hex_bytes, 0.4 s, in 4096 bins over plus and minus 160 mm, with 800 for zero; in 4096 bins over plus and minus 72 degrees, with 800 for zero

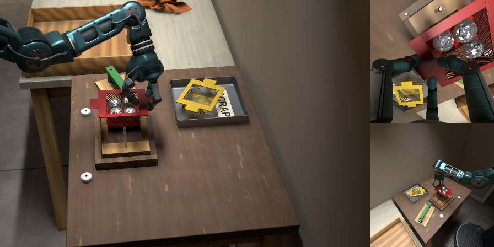R -94 911 1186, -7 100 3, -62 -6 79, 35, tips 0 -29 151, 16 9 152, -26 15 152. Base. Camera 1061, 1 64 77, 100 -2 0

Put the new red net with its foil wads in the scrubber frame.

7E27E09F17AA8127FCDCA800800800800800800800800800800800800
